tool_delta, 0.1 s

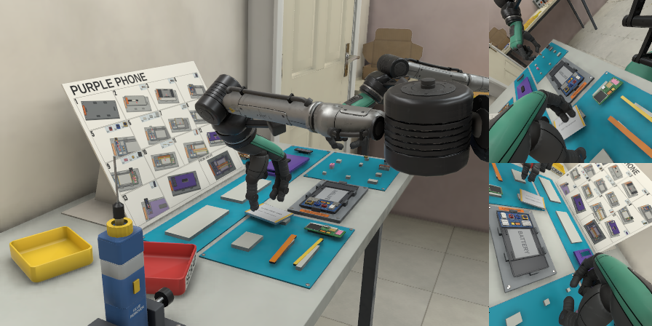R 245 340 1130, 0 100 1, -99 0 -16, 7, tips 17 31 106, 18 63 108, 6 43 74, -10 40 66, -22 39 60. L 42 345 837, 0 100 0, -66 0 -75, 49, tips 15 -15 124, 23 -79 125, 6 -79 125, -10 -40 66, -22 -39 60. Base. Camera 1263, 0 31 95, 100 -1 0

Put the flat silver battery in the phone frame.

R458463496500500479499t500500500i500500500m500500501r500500500l500500500 L476464512500499500501t500500500i500499500m500500500r500500500l501500500 B500500500
